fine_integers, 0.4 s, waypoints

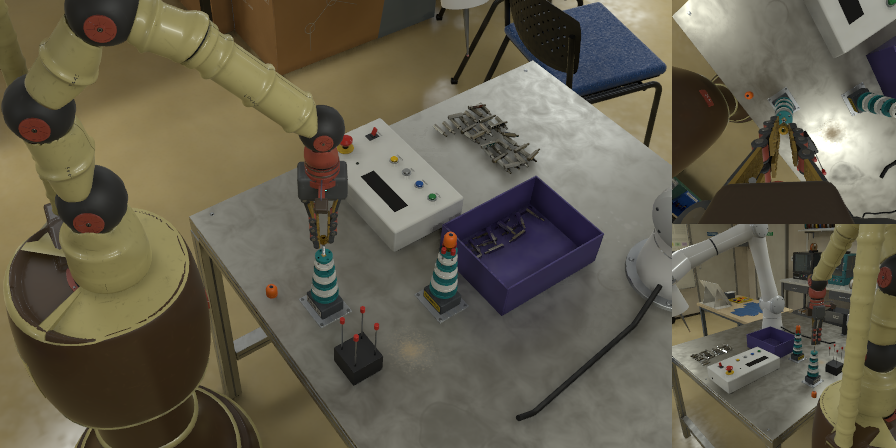R 436 -126 239, 0 0 -100, 93 -36 0, 14. Base. Camera 39 -1154 1498, 25 62 -74, 92 -39 -1
43603,-12618,23905,-25895,-17750,71,1391,0,0,0

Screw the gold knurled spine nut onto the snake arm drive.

43549,-12582,23390,-25909,-17745,52,954,0,-1,0
